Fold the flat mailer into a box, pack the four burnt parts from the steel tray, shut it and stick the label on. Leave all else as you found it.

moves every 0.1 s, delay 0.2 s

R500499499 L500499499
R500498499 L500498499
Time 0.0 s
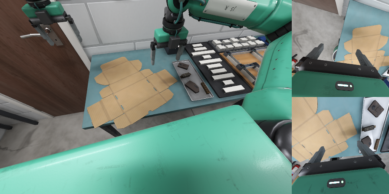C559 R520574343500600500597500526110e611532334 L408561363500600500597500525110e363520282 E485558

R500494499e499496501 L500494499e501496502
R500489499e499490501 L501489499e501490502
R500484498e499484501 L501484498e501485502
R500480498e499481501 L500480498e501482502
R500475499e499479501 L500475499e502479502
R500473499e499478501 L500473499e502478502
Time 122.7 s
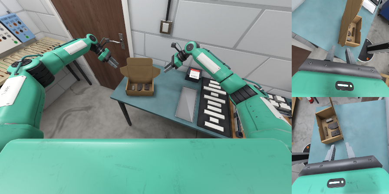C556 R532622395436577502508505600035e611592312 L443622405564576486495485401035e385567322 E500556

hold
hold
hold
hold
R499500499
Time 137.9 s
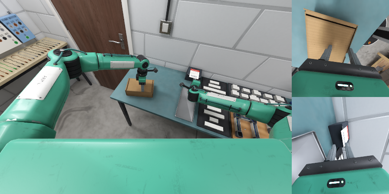C556 R594647387536534587513406532030e639592282 L492647370500599486496486401056e415563334 E500556

R506502516 L489476503503500500484
R507502520 L477473511504500500500
R508501521 L465480517504500500500
R507500518 L460486519505500500500e475488493
R505499513 L460489520505500500500
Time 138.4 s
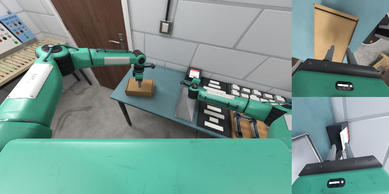C556 R598648395536534587513406532030e637592285 L483638375500600492496492400040e406558333 E500556

R502499506 L466492516505500500500
L474495512505500500500
L485496506
R500499499
hold
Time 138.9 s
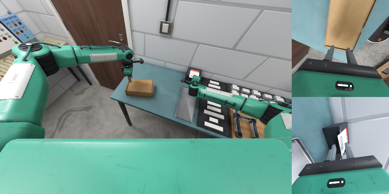C556 R599649399536534587513406532030e636593287 L468635383500600500496500400040e396555329 E500556

R500499499500500500470
hold
hold
hold
hold
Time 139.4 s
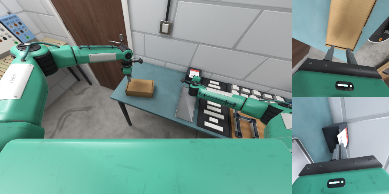C556 R600648400536533587512406530001e636593287 L468635383500600500496500400040e396555329 E500556

R499502498
R498498498
R498494496
R496492493
R494487489
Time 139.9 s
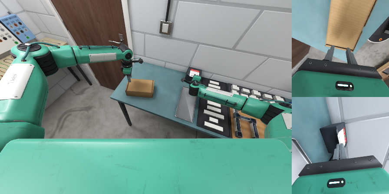C556 R599646399536533587513406531000e636592286 L467636383500600500496500400040e396555328 E500556

R494482486
R494482486e507491498
R494484486
R496489491
hold
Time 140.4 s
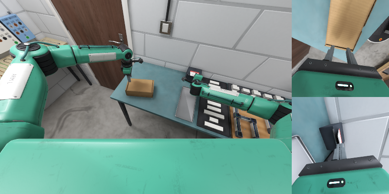C556 R597638393536534587513406532000e640587284 L468634383500600500496500400040e396555329 E500556

hold
hold
hold
R482496496500486500500
R464493493500473500500
R454490489500468500500
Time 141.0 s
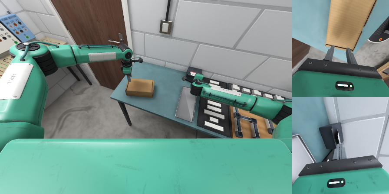C556 R594637392529534589510406533000e642586282 L468635383500600500496500400040e396555329 E500556

R449490488500467500500
R446490489500466500500e506487497
R445490489500466500500
R445490488500466500500
R445490488500466500500
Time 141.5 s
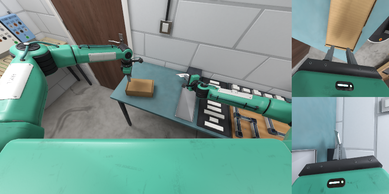C556 R565632386468534588488406532000e646580278 L467634383500600500496500400040e396555329 E500556

R445490489500466500500
R445491489500467500500
R444493490500467500500
R444495492500466500500
R444497493500467500500
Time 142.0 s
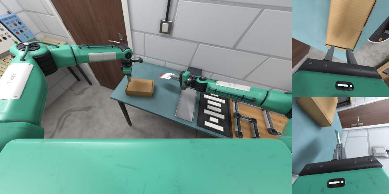C556 R538628381426534558473406521000e641575289 L467634383500600500496500400040e396555329 E500556

R445499494500468500500
R445501494500474500500
R445502494500482500500
R446505494500490499500
R451510495
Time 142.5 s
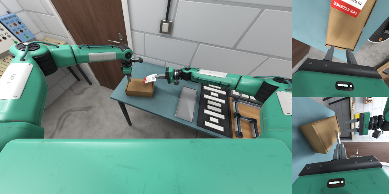C556 R509628379407534514467406505000e623577309 L468634383500600500496500400040e396554328 E500556

R467518497500500500500
R485525498 L502500499
R499524498 L510506497500501500500e510503504
R504519498 L518513495500502500500e516506506
R504514499 L518517495500503500500
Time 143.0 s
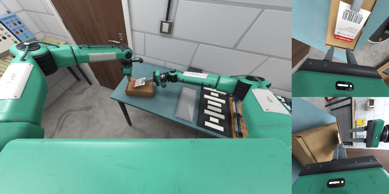C556 R495639378407534511466406504000e612585315 L470636382500600500495500400040e397554329 E500556

R502511499 L513518497500503500500
R501506499 L507518497500503500500
L503516498
L502513498501502500500
L501510498501503500500
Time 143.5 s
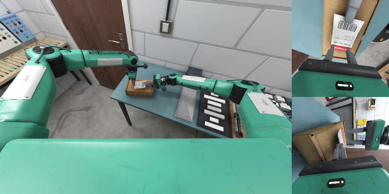C556 R495644378407534511466406504000e611589314 L475645381500600499491499400040e403560331 E500556

L500505499
hold
hold
hold
L499501499
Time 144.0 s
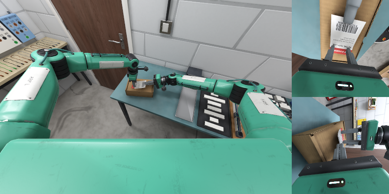C556 R495644378407534511466406504000e611589314 L476648381500600500488500401039e404562331 E500556

hold
R501499499
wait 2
R501499499500500500514 L499502499
R502499499
R510500498 L499503499
R519502497 L499503500499500500500
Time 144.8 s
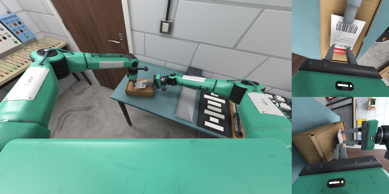C556 R496644378407534511466406504014e611589314 L476648381500600501488501401039e403562331 E500556

R522503497
R521504497500500500486
R514507498 L499503499
R507510498 L500503499
R501506499 L506503499
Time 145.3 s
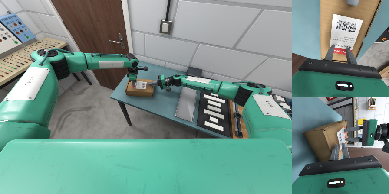C556 R505646377407534511466406504000e617590310 L476648382500600500488500401039e403562332 E500556

R500504499 L514503498e516502505
L526503496
L535503495
L538503494
L537503493
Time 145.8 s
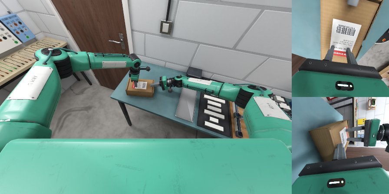C556 R507647377407534512467406504000e617591309 L482648381499600501489501401040e411562334 E500556

L532503494e526505504
L526503495499501499460e522504503
L513503497
L499503497
L482502498
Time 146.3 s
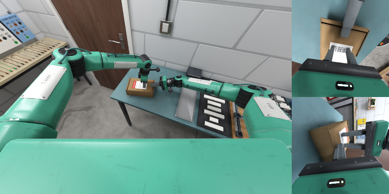C556 R507647377406533511467406504000e617591309 L497648380499600501489501401020e421563336 E500556

L468502500
L461502503
L461502504e477498495
L462502504e477497494
L464502503e477499493
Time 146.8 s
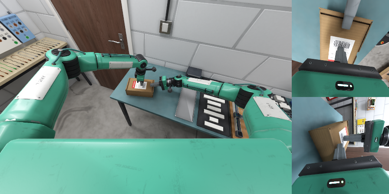C556 R506647377406533511467406504000e616591309 L486648380501600500488501401000e410562333 E500556

L477502502e486501495
L490502501e498501499
L496502500
hold
R502501499 L496499500
